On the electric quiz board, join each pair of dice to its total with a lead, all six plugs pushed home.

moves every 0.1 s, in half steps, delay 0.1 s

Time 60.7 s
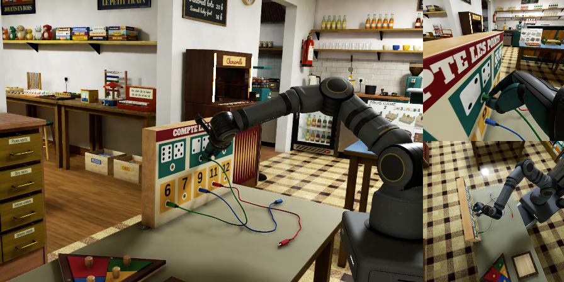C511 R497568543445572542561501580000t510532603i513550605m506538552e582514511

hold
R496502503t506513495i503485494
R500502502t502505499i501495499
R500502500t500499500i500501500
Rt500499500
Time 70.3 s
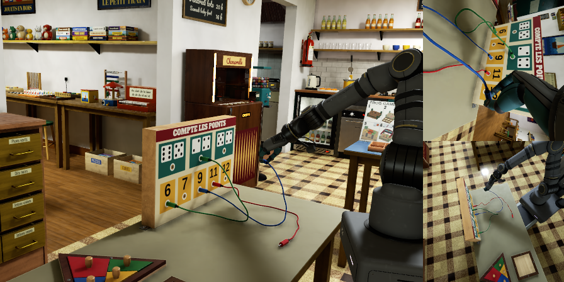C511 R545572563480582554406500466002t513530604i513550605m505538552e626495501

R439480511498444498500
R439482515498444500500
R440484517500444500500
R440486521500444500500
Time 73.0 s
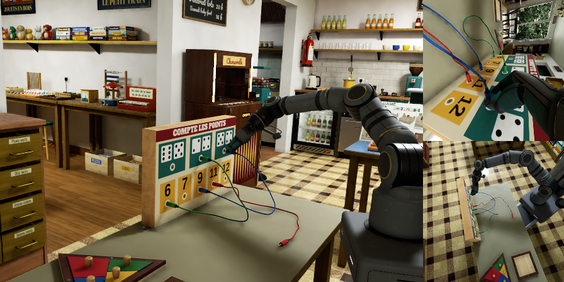C511 R518568573447577535446500416002t513530604i513550605m505538552e607518523

hold
hold
R494500503t501515495i503485495
R493500505500498500500t501519492i503481492
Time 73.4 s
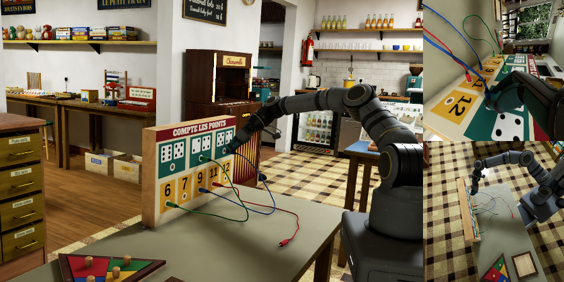C511 R518568573447577535446500416002t513530604i513550605m505538552e607518523

R489500508500494500500t501520492
R487500508500492500500t501520492i500480491
R483500507498490500500t502520492
R480502505498490500500i495481491
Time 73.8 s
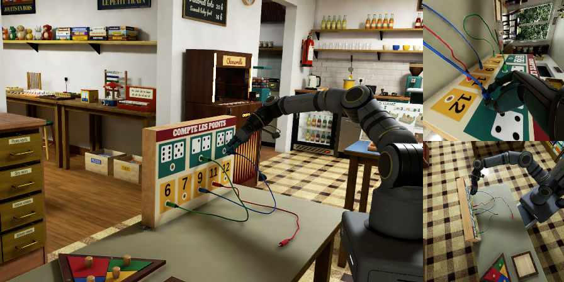C511 R518568574446577534447500415000t513530604i521548605m505538552e605521524

R479502509500492500500t503520492
R483504508500494500500
hold
hold
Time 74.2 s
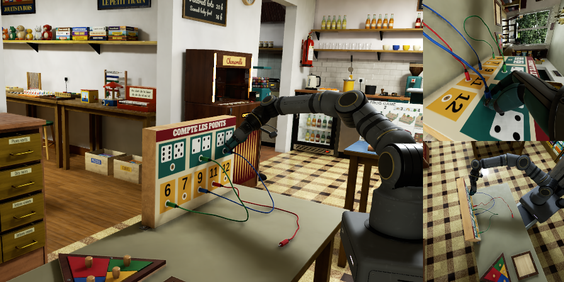C511 R516568575445578531451500413001t515530604i514549605m505538552e601524525

R493502505
hold
hold
R496502503t500516494i502485494
R500502502t500505498i501495498
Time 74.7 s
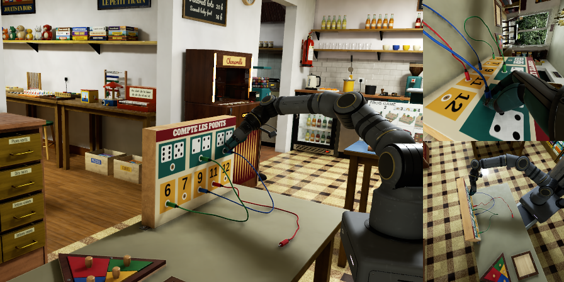C511 R516568575445578530452500412001t515530604i513549605m505538552e601524525

Rt500499500i500501500
Rt500498500
Rt500498500i500501500
Rt500497500i500501500
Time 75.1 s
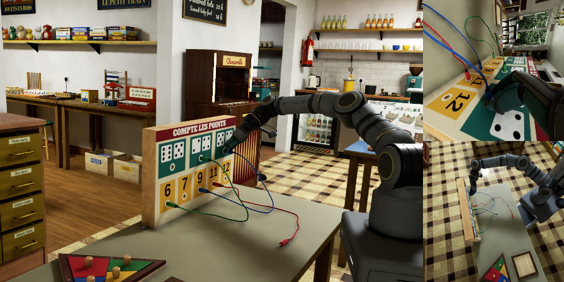C511 R516568575445577531451500413005t515528604i513552606m505538552e602524525

R500500500t500495500i500505500m500500501
Rt499495500m500497503
Rm500499506
R500498498t498497500
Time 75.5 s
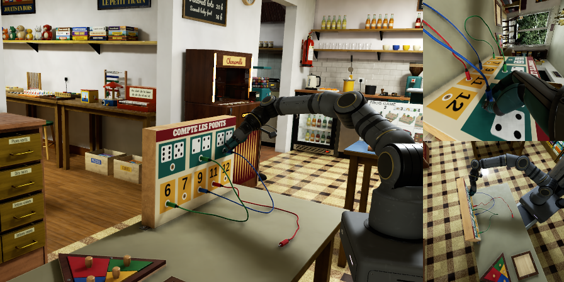C511 R516568575445577531451500413010t514523604i513557606m505536555e602524525

R505490495t499497501i500502500m500500505
R514482486500498500500i499502500m500500502
R531476459502488502500t499498500m500500502
R547476431505476505500m500500502
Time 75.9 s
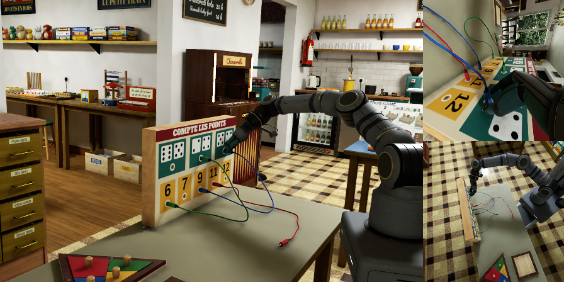C511 R517567573444577530452500412014t513520605i513559606m505536559e604521524

R557490403507464507500
R558506385507454509500m500500502
R555524375507448509500
R550536370509444507500
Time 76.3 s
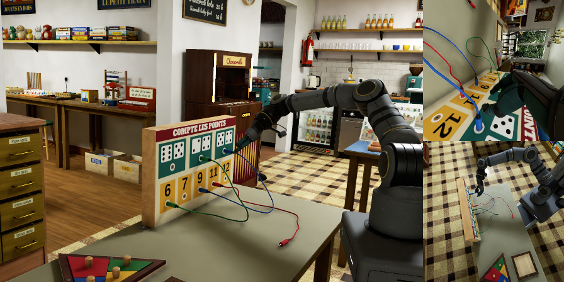C511 R525566558436574521471502404015t512520604i513559606m505536561e616513521

R548544368509444505500
R546546368508442503500e549496491
R546546368506442501500e553514503
R546546370506442499500e556534512
